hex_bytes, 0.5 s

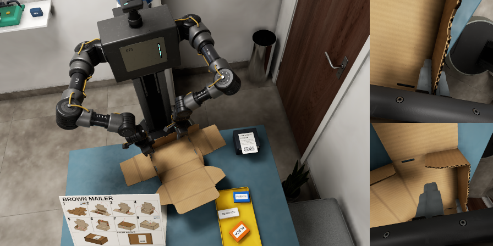R -262 1382 719, 22 97 9, -41 1 91, 0. L -141 1469 845, -16 98 -7, -40 0 92, 3. Base. Camera 1489, -6 84 53, 100 7 0

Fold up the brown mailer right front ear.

CB788C72B8145A2800FFF800800800800800800FEC800800800
